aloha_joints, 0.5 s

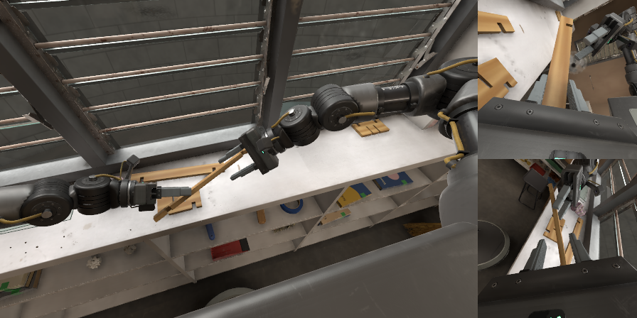R joints 90 50 -105 126 -24 3 -153, 436 -80 184, 6 82 -57, 67 39 63, 45. L joints 81 44 -119 115 4 16 -64, 427 46 136, -5 -95 -30, -60 -21 77, 39. Torso joints 925. Base. Camera 123 -20 615, 61 -17 -78, -27 -96 0
[1.409, 0.769, -2.070, 2.014, 0.069, 0.281, -1.121, 0.36, 1.562, 0.865, -1.824, 2.205, -0.418, 0.050, -2.678, 0.41, 0.925, 0.000, 0.000, 0.000]

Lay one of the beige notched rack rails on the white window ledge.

[1.410, 0.771, -2.069, 2.013, 0.069, 0.285, -1.119, 0.00, 1.531, 0.779, -1.852, 2.171, -0.376, -0.011, -2.682, 0.41, 0.923, 0.000, 0.000, 0.000]
